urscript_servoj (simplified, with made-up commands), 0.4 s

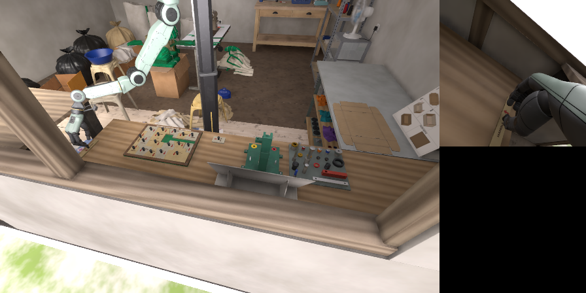R joints -23 37 56 25 -65 -46, 681 360 74, -1 0 -100, 44 90 -1, 25, tips 19 34 149, 31 78 150, 8 78 150, -14 49 80. Torso joints 738. Base. Camera -7 1377 886, -10 -71 -70, -99 16 -2
servoj([-0.4041, 0.6393, 0.9697, 0.4440, -1.1378, -0.7958])
rq_move(200)
set_thumb([0.019, 0.034, 0.149])
set_index([0.031, 0.078, 0.150])
set_middle([0.008, 0.078, 0.150])
set_ring([-0.014, 0.049, 0.080])
set_torso([0.738])
set_base([0.000, 0.000, 0.0000])

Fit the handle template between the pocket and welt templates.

servoj([-0.3910, 0.6743, 0.9045, 0.4713, -1.1146, -0.8460])
rq_move(199)
set_thumb([0.019, 0.034, 0.148])
set_index([0.031, 0.079, 0.150])
set_base([0.000, 0.000, 0.0002])
